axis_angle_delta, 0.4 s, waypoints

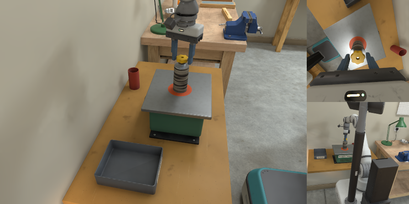R 700 0 280, 0 0 -100, 92 -38 0, 50. Camera 680 694 632, 14 -77 -62, -99 -17 -1

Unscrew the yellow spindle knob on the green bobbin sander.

position: 0.0 -0.1 -0.1; rotation: 0.05 -0.01 -1.00 3.6; gripper: 3.2
